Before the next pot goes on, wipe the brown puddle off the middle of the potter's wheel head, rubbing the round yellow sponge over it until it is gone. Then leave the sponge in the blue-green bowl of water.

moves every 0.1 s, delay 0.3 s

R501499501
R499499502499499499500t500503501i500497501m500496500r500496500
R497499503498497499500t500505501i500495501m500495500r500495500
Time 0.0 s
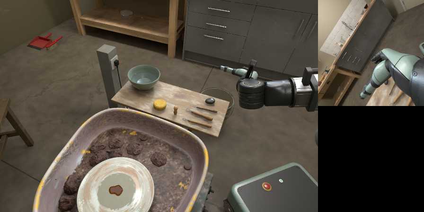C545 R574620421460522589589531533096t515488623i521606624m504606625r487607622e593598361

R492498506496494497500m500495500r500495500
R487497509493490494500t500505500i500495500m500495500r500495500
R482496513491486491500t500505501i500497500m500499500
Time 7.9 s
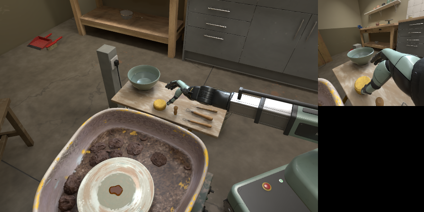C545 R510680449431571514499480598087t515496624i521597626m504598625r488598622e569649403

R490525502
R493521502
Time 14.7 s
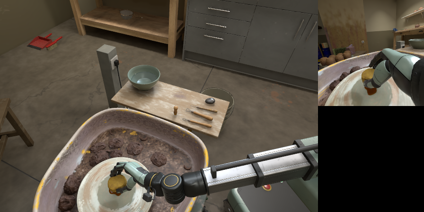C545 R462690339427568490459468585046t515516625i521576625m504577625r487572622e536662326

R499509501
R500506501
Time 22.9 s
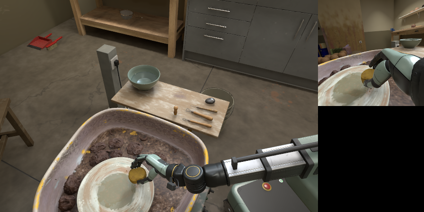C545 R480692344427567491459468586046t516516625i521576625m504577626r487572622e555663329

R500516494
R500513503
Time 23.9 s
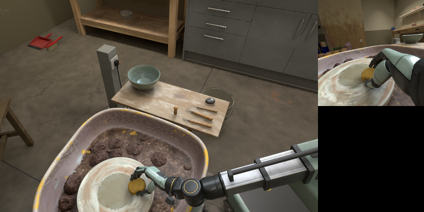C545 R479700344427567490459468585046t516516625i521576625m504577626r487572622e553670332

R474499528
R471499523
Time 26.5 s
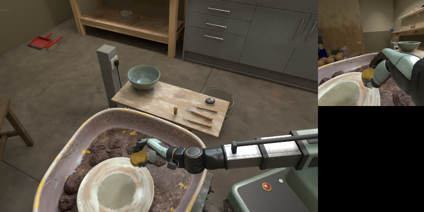C545 R481684363427567491459468586046t516516625i521576625m504577626r487572622e556656347

R500458558498510499500
R500458564498511499500
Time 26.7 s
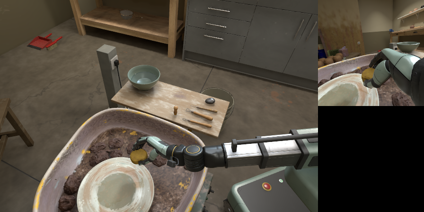C545 R481681367427567492461468586046t516516625i521576625m504577626r487572622e556653350

R500459568498511500500
R500463571498511500500
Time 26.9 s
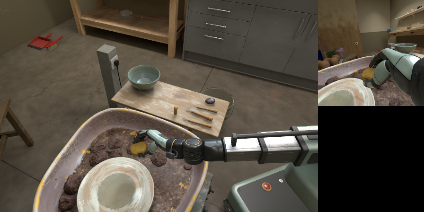C545 R481676374427568495465469588046t516516625i521576625m504577626r487572622e555648354

R500466573499511500500
R500472575499511500500
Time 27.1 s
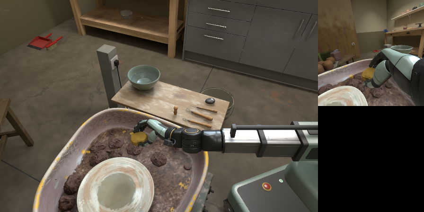C545 R481670384427568498470470591046t516516625i521576625m504577626r487572622e553642361

R499476576498512500500
R499482578498513500500
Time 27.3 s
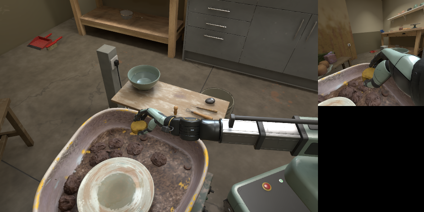C545 R481665394427568501475471592046t516516625i521576625m504577626r487572622e552638368

R499486579498513500500
R500492579498513499500
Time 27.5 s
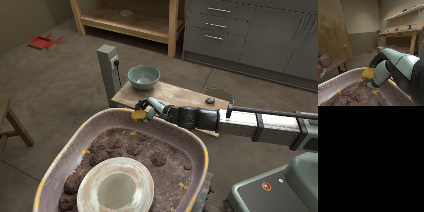C545 R481660405427568504480472594046t516516625i521576625m504577626r487572622e550635375

R500495580498513499500
R500497580498512500500
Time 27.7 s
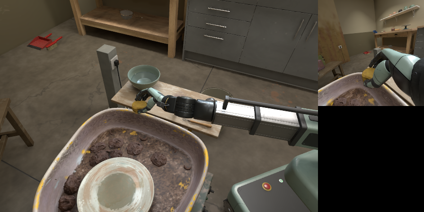C545 R480658414427568507484473595046t516516625i521576625m504577626r487572622e548633379

R500498580498512500500
R500498580498512500500
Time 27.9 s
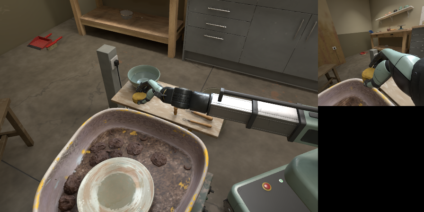C545 R480657429429569512492474596046t516516625i521576625m504577626r487572622e544631391

R500498580499512499500
R499498580499512499500
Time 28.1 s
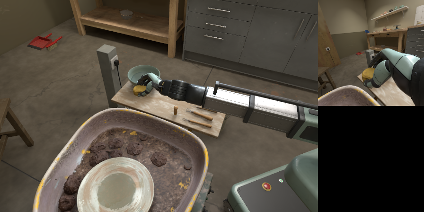C545 R480656441430569516498476597046t516516625i521576625m504577625r487572622e542631400

R500499580499512499500
R500500579498512500500
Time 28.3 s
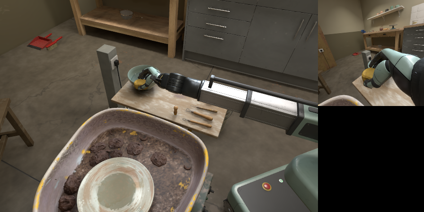C545 R480656453431570519503477597046t516516625i521576625m504577626r487572622e539630409

R500503576498512500500
R500512566498510500500
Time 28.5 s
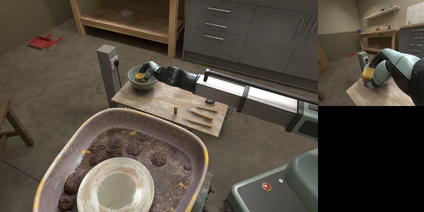C545 R479656465432570523509477597046t516516625i521576625m504577625r487572622e536630418

R500524553499507500500
R500539534
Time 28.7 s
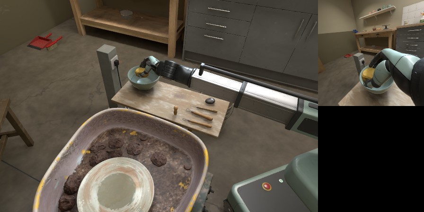C545 R479656476434571526515478596046t516516625i521576625m504577626r487572622e533629427

R500548519500502500500
R501550508
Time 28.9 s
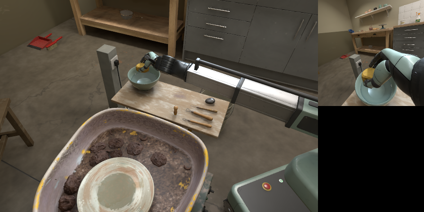C545 R479658487436571529520479596046t516516625i521576625m504577626r487572622e530631434

R501544503
R501536501
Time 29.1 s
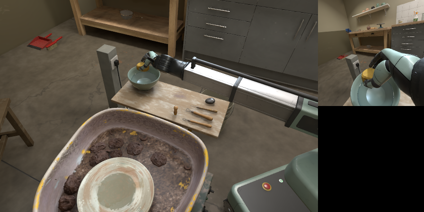C545 R479664492436571530522480595046t516516625i521576625m504577626r487572622e529637438

R501527500
R500517500
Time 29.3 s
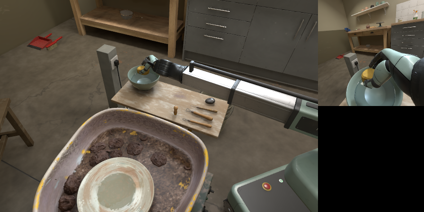C545 R479672493436571530522479595046t516516625i521576625m504577625r487572622e529644438

hold
hold
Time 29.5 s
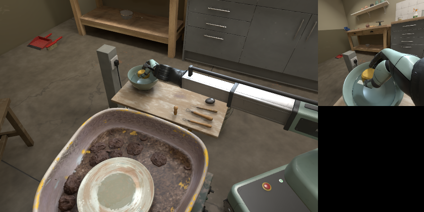C545 R479677493436571530522479595046t516516625i521576625m504577626r487572622e529648438

hold
hold
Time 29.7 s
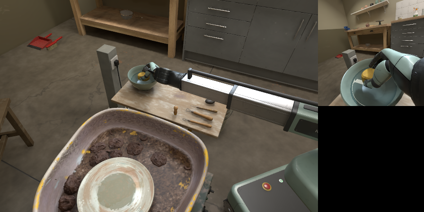C545 R479679493436571530522479595046t516516625i521576625m504577625r487572622e529649438

Rt499503499i500501500r501499499
Rt499499500i500505501m500503500r501504500
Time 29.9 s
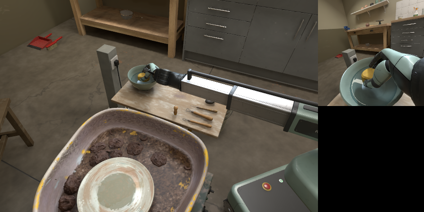C545 R479680493436571530522479595046t516516625i521576625m504577626r487572622e529650438

Rt499490500i500513501m500511500r500515500
Rt499485500i500516500m500516500r500520500
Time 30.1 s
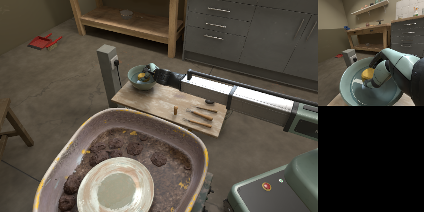C545 R479680493436571530522479595046t516516625i521576625m504577625r487572622e529650438

Rt500487499i500512499m501514499r500517499
Rm501508499r500509499
